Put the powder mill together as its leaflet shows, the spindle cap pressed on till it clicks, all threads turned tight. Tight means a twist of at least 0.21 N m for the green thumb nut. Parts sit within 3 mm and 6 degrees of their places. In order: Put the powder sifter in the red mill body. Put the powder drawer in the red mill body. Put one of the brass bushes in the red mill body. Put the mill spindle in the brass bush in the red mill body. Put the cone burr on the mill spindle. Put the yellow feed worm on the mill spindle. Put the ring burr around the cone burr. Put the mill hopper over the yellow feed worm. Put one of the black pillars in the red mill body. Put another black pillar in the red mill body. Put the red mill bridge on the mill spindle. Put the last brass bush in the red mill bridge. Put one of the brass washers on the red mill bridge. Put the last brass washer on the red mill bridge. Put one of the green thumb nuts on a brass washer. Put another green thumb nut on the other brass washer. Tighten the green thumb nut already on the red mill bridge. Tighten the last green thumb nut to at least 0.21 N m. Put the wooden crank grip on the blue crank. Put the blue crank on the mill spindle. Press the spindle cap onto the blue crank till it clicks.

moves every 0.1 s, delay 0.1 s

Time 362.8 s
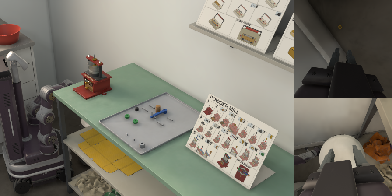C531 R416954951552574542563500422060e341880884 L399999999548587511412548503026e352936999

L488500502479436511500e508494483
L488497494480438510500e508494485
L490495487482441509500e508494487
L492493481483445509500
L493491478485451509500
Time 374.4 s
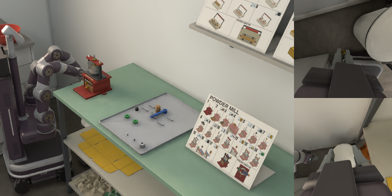C531 R416906951552574542563501422060e341833883 L380962999500600500527500404014e338852983

R500479500e501479501 L499479500e501479500
R500478499e500479500 L499479500e500479500
R499478499e500479500 L500479499e500480500
R499477500e500479500 L500477499e500479499
R500479500e501479501 L500478500e500479500
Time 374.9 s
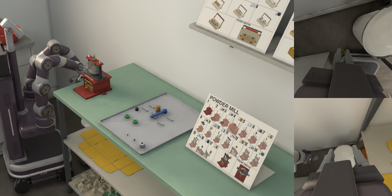C531 R416894951552574542563501422060e341822883 L380951999500600500527500404014e338841983

R500478500e501479500 L500478500e500478500
R499478499e500479500 L499479500e501479500
R499479499e500479500 L499479500e500479500
R499480499e501479501 L499480500e501480500
R500484500e502479502 L500483499e503482501
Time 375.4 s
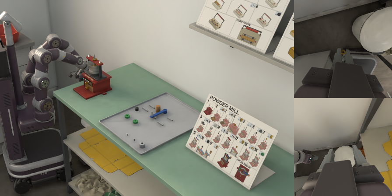C531 R416883951552574542563501422060e341810883 L380940999500600500527500404014e338830983

R500488500e502484502 L500488499e503486501
R500492500e501491501 L500492500e501492500
Le499497499
hold
hold
